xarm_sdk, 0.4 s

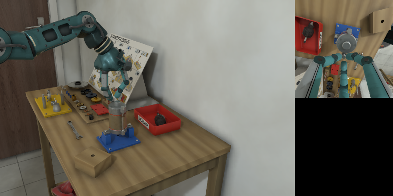R 568 66 161, 4 1 -100, -92 38 -3, 14, tips 0 -15 152, 13 7 152, -14 8 153. Base. Camera 187 -659 494, 54 75 -39, 81 -58 2
arm.set_servo_cartesian([567.7, 66.5, 161.4, -178.0, 1.5, -112.4])
arm.set_gripper_position(81)
arm.move_thumb(0.0, -15.3, 152.0)
arm.move_index(12.9, 7.5, 152.2)
arm.move_middle(-13.6, 7.9, 152.5)
base.move(0.0, 0.0, 0.0)

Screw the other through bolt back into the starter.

arm.set_servo_cartesian([568.0, 65.3, 153.0, -177.5, 1.1, -99.8])
arm.set_gripper_position(31)
arm.move_thumb(0.0, -11.7, 152.0)
arm.move_index(9.4, 5.5, 152.2)
arm.move_middle(-9.2, 4.9, 151.6)
